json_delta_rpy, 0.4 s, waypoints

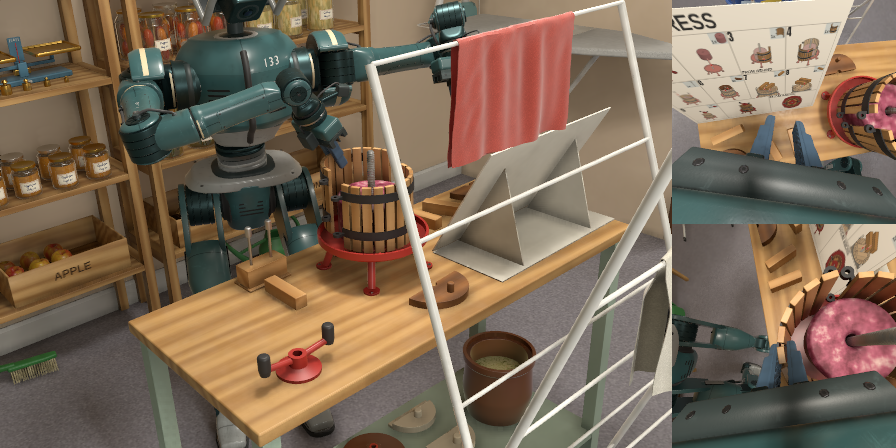R 333 150 214, -21 45 -87, 91 42 0, 10. L 328 447 284, 42 4 -91, 7 -100 -1, 26. Base. Camera 1794 -238 768, -88 23 -42, 27 96 -5

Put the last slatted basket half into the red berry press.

{"right": {"position": {"x": 3.9, "y": 2.4, "z": -5.8}, "rotation": {"roll": 0.2, "pitch": -0.2, "yaw": 0.1}, "grip": 0.00}, "left": {"position": {"x": -0.2, "y": -0.1, "z": 0.1}}, "base": {"forward": -0.4, "left": 0.3, "turn_left": 0.0}}
